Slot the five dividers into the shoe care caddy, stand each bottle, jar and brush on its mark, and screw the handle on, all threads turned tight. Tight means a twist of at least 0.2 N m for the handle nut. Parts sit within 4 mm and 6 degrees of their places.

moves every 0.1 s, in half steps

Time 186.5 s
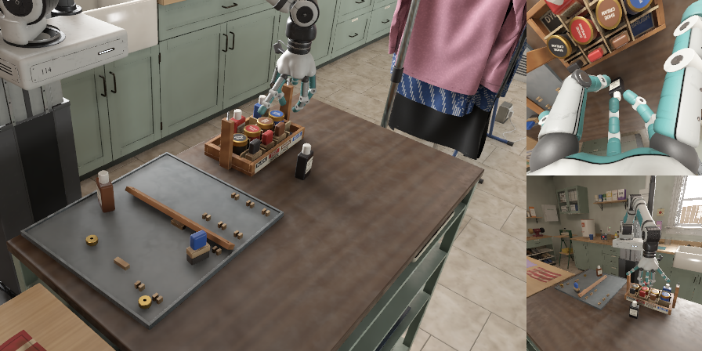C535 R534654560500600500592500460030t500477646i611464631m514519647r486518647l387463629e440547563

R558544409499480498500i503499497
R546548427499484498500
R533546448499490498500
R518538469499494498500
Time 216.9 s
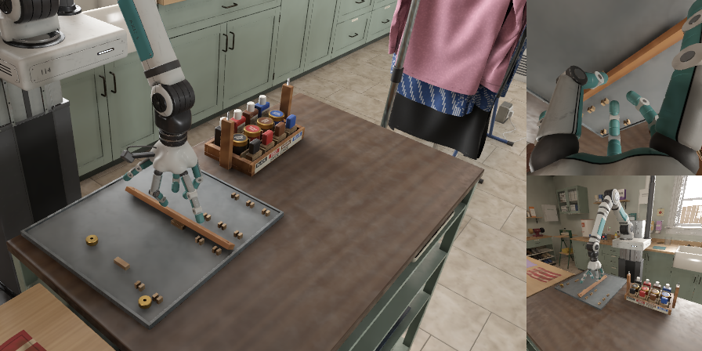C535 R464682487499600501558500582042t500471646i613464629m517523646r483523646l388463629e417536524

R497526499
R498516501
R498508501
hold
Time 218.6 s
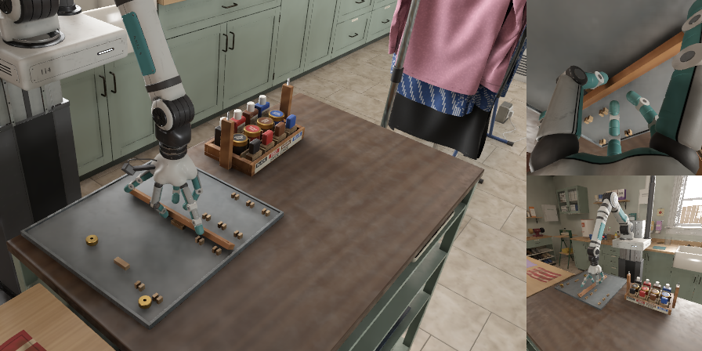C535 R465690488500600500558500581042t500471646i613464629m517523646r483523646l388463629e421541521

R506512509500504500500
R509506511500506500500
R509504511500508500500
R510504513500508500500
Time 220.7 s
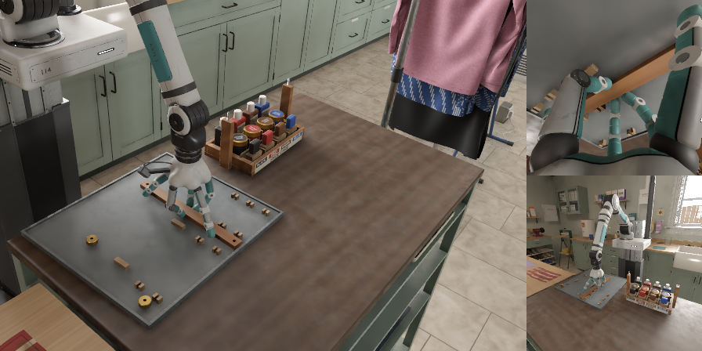C535 R472693491500600500561500579025t500480644i606466635m511518644r489517644l393465634e426545523

Rt500491504m506505504r494506504
Rt500496502m503502502r496503502
Rt500508497i499500500m496494498r503495498l501500501
R497500499t500516493i495502504m491488494r508488494l505502504
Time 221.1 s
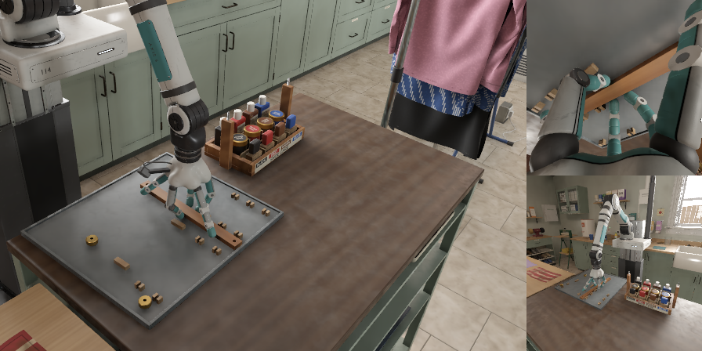C535 R472693491501600500561500579029t500478645i611464631m513518646r486518645l389464631e426545523

Rt500501501i501500499m499499501r501499501l499500499
Rt500498501m501500500r499502501
Rt500505498i499500501m498495498r501497499l501500500
R498500501t500513493i494502505m494490494r506491495l506502505
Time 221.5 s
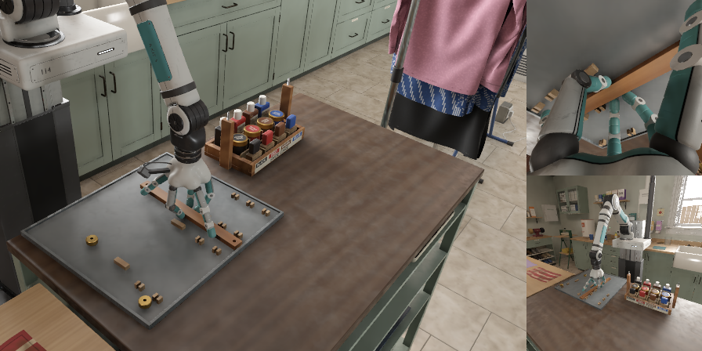C535 R472694491501600500561500579027t500479645i611464631m512518646r487518645l390464632e426545523

Rt500514492m493489493r507490493
Rt500514492i494502505m493488493r507490494l506502505
Rt500513493i494502505m494489494l506502505
Ri494502504r504491495l506502504
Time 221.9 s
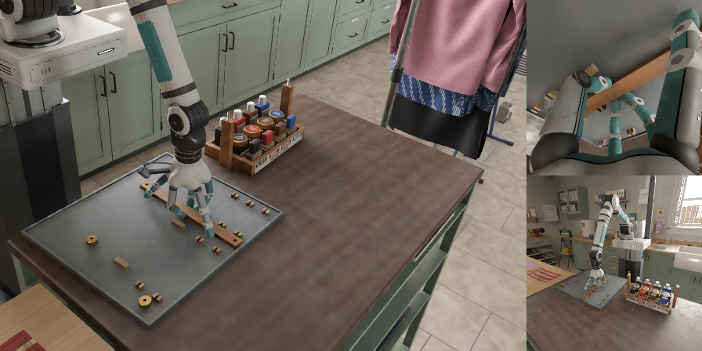C535 R472694491501600500561500579023t500480645i603467638m510517644r490517644l397467638e426545523

Ri494502504m495489495r504491496l506502504
Ri493502504l507502504
Ri493502504l507502504
Ri493502504m496489494r504490495l506502503
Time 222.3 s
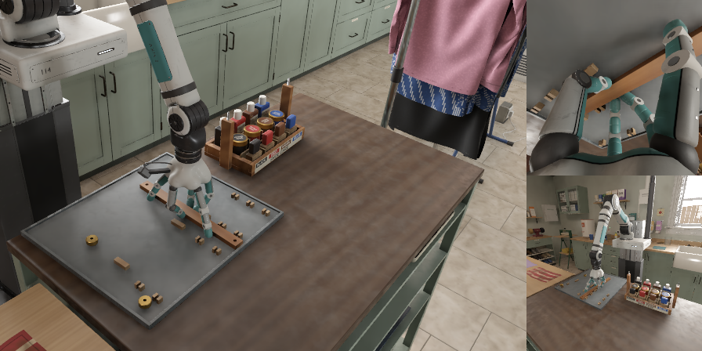C535 R472694491501600500561500579023t500480645i595469642m510517645r490517645l406469643e426545523

Ri494502503r503490495l505502503
Rm496488494l504501502
hold
R497496499
R497484499
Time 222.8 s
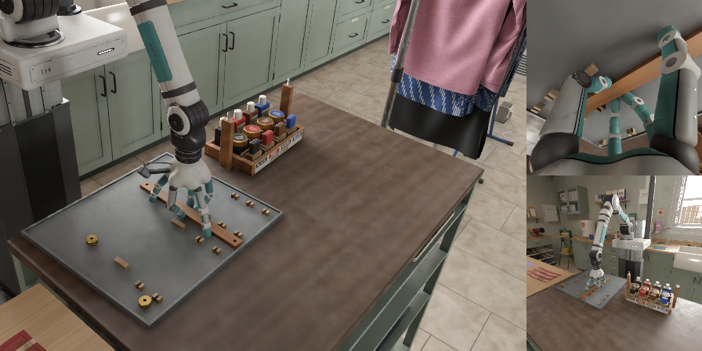C535 R472694491501600500561500579023t500480645i590471645m510516645r489516645l410471645e426545523

R498464501
R500434506502504499500
R503404514502508499500
R513390532500516500500
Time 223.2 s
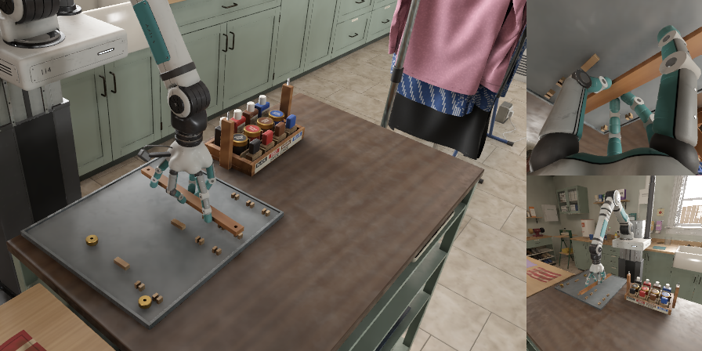C535 R473680493501600500564499577023t500480645i590471645m510516645r489516645l410471645e420537527

R522390549501524502500t500514493i499500500m497488494r503490495
R532400567501532502500
R537414580500540500500
R541426591500546500500
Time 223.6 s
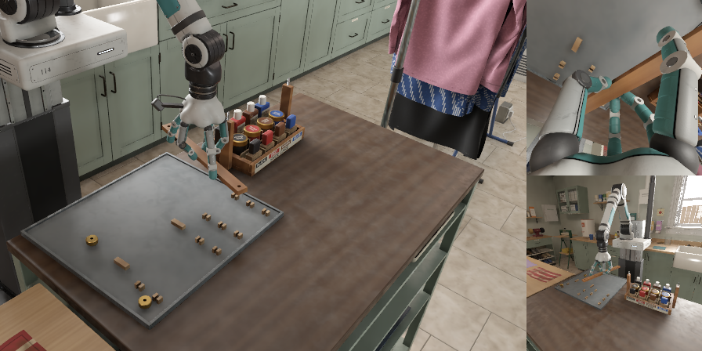C535 R480659507501600499580500560023t500479645i589471645m510516645r490516644l410471645e413525540

R546436598502550499500
R548446603502554499500m497488494r502490495
R550456607502554499500
R551466609503554501500
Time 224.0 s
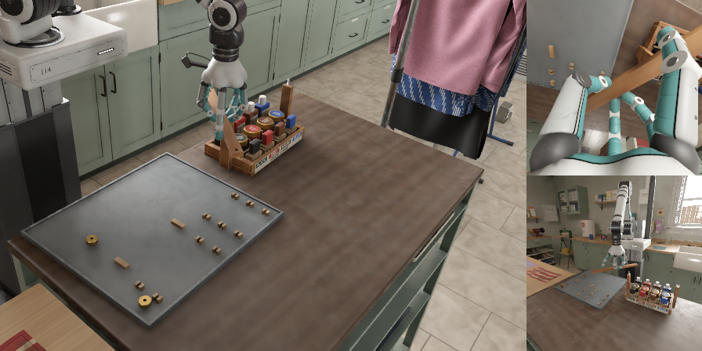C535 R490647529501600499597500524023t500479645i589471645m511516645r489516644l410471645e412522551

R551474611502556499500
R552482613502558499500
R552488613502558499500t500515492m498488495r501490496
R551498611502556499500
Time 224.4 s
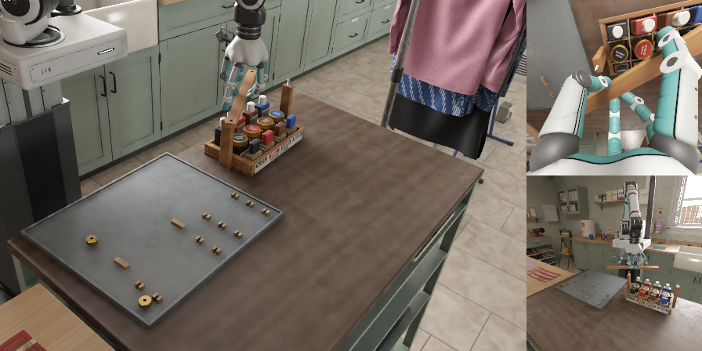C535 R502643554500600499598500481023t500479645i589471645m511516645r489516644l410471645e416524560

R548506608502554499500
R541516589502546499500
R530522568499536498500
R517524541501522497500
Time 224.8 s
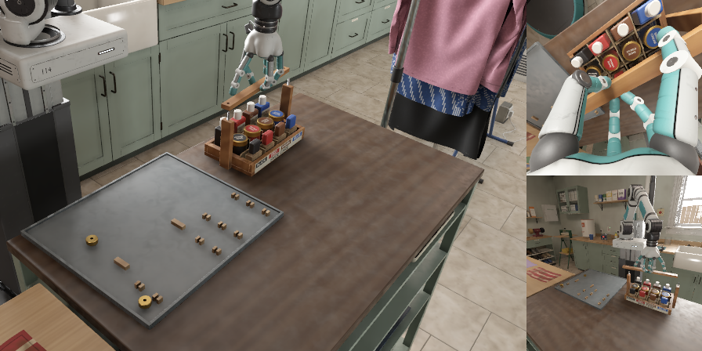C535 R511646574500600499586500449023t500479645i589471645m511516645r489516644l410471645e424530568

R508520520502512499500
R501516508
R499510503
R497504499501500497500
